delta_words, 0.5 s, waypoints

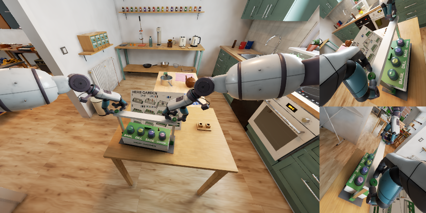R 83 457 416, 0 100 0, -97 0 22, 16, tips 24 33 133, 25 83 135, 9 55 92. L -266 457 485, 0 100 0, -86 -1 -51, 16, tips 25 -33 133, 26 -84 135, 9 -54 93. Base. Camera 713, 0 65 76, 100 0 0

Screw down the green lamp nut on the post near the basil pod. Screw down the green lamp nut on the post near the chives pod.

R left 3 ccw 33 open 1t500500500i500500500m500500500 L left 4 near 1 ccw 33 open 1t500500500i500500500m500500500 B500500500
